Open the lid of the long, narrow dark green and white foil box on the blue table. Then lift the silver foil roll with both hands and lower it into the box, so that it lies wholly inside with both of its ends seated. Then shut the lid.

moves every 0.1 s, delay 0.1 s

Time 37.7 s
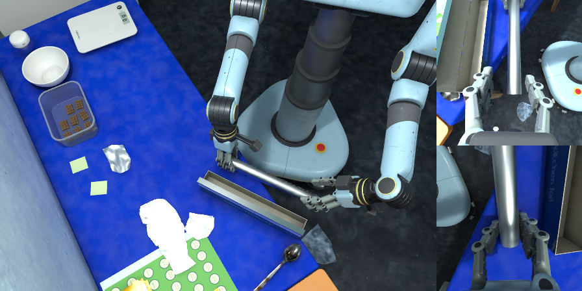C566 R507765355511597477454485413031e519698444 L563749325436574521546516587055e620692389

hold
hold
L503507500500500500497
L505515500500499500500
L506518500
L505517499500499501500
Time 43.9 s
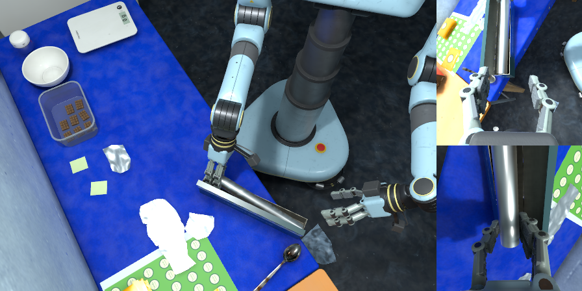C566 R497752337488592463454462420031e522697436 L571734312428569506543539581066e630693386

R502499499501500503500
R502500499501500502500
R501500500
R500500500500500500500
R500499501
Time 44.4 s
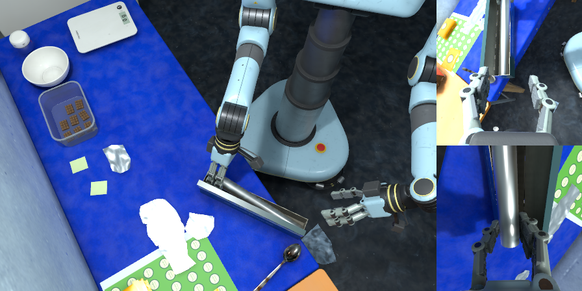C566 R498752337484592465456462419031e525697434 L571734312428569506543539581066e630693386

hold
R500499500500500500510
R500500500500500500507
hold
hold
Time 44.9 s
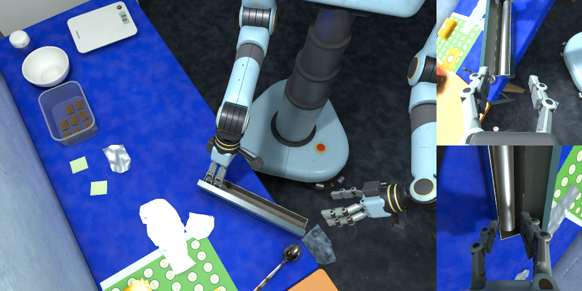C566 R498752337484592465456462419038e525697434 L571734312428569506543539581066e630693386

hold
hold
R500499501
R500493505
R500487510
R501484512
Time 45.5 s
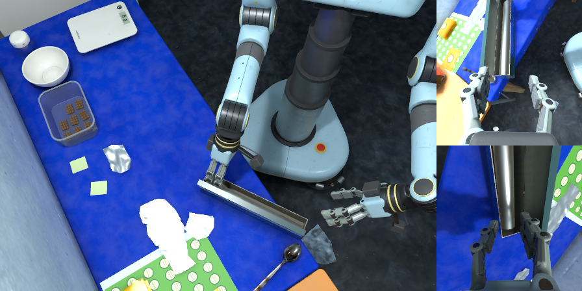C566 R498750338484592465456462419038e525697435 L571734312428569506543539581066e630693386

R502484511
R503486505496498499500
R504489501491496498500
R504493498488494498500
R504495496486493498500
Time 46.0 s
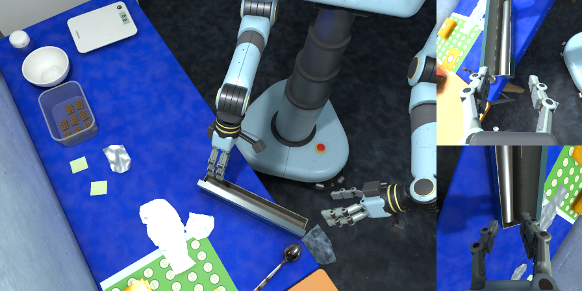C566 R499743342487589457458456421038e527697441 L571734312428569506543539581066e630693386

R504495495485492497500
R504495494485492497500
R504496494485493497500
R505496494485493497497
R505495493485493497500
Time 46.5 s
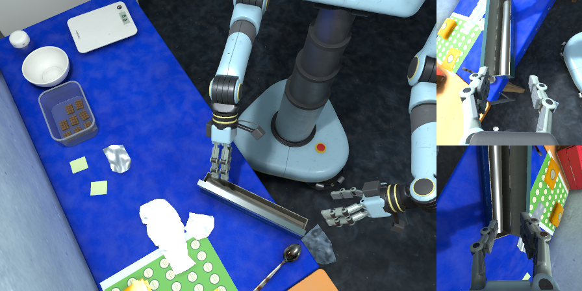C566 R502741338499575434466437430038e522697452 L571734312428569506543539581066e630693386

R505495493485492497500
R505495494484492497500
R504496495485493497500
R502498497491496498500
hold
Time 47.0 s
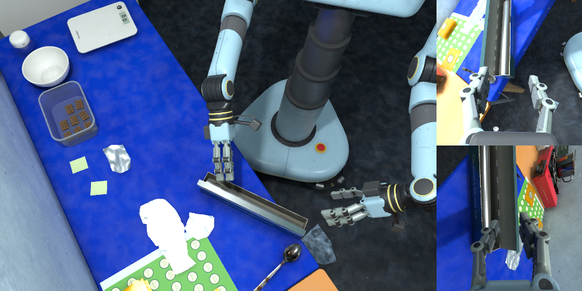C566 R504738335512555417471422444035e515696459 L571734312428569506543539581066e630693386

hold
hold
R499504492
R499509484499499500500
R499511480
